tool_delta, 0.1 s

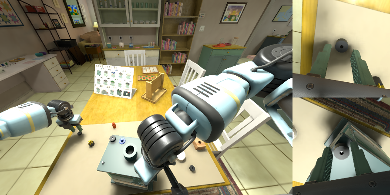R 26 392 102, 0 100 0, -75 0 -66, 32. L -450 560 365, 0 100 1, 100 0 9, 35. Base. Camera 618, 0 62 78, 100 0 0

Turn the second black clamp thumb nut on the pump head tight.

R500500500500500446500 L500500501500500500500 B500500500
